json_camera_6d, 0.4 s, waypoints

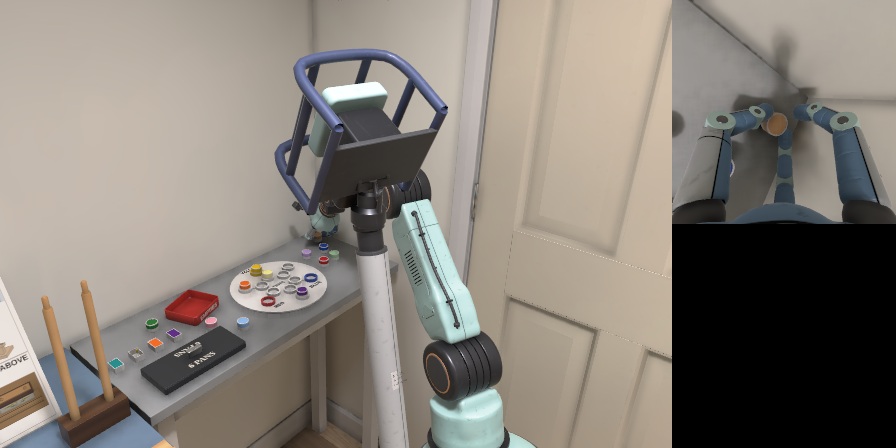R -61 23 1737, -27 44 86, 62 -60 50, 28, tips 0 -23 147, 18 10 145, -19 13 146. Base. Camera 787, 0 -91 -42
{"arm": {"position": [-0.061, 0.023, 1.737], "rotation": [-0.735, -0.668, 0.114, 0.623, -0.600, 0.502], "gripper": 0.028, "thumb": [0.000, -0.023, 0.147], "index": [0.018, 0.010, 0.145], "middle": [-0.019, 0.013, 0.146]}, "base": [0.000, 0.000, 0.000]}

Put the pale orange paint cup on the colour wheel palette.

{"arm": {"position": [-0.075, -0.003, 1.694], "rotation": [-0.750, -0.656, 0.085, 0.594, -0.611, 0.523], "gripper": 0.014, "thumb": [0.000, -0.020, 0.146], "index": [0.017, 0.010, 0.145], "middle": [-0.016, 0.009, 0.145]}, "base": [0.000, 0.000, 0.000]}
